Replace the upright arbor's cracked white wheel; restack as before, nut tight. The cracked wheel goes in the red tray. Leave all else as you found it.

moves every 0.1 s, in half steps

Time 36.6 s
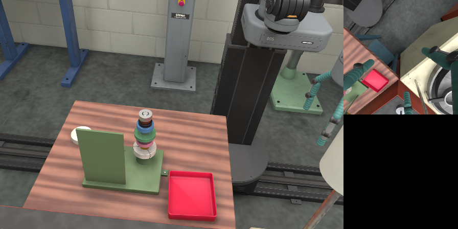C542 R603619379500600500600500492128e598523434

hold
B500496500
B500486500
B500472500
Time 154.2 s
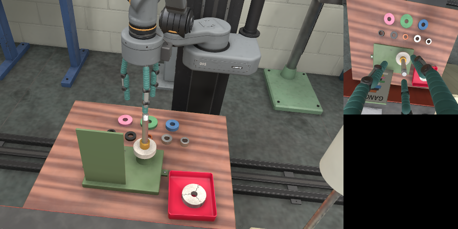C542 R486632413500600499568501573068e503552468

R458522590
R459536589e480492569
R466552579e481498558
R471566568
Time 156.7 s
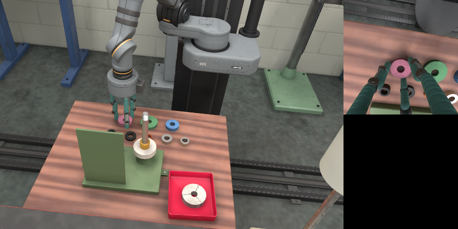C542 R470689450501600500569500573051e485564477

hold
hold
R500500500499500502492
hold
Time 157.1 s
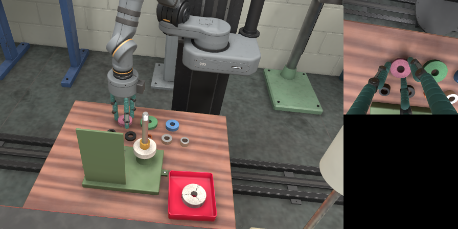C542 R470688450500600500569500573050e485564477

hold
R500474500
R501444498500500500504
R505416489
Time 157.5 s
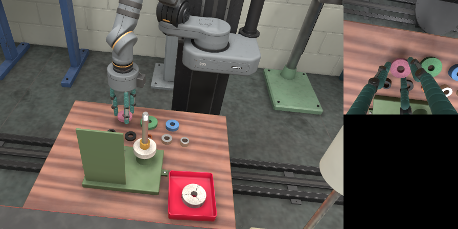C542 R470680450500600499568501573050e487560480

R511404478
R514400466
R519402459
R518402457
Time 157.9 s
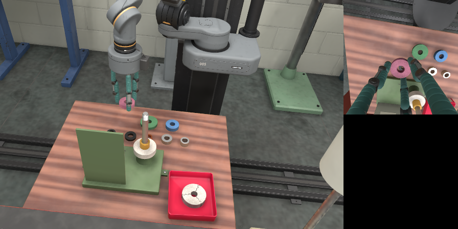C542 R473661443500600499568501573050e494552486

R518402457
R521404453
R524406449
R528416439
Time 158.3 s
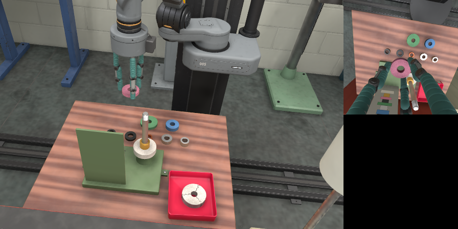C542 R478638432500600499568501573050e499548486

R532430427
R536450415
R540466408
R540486408
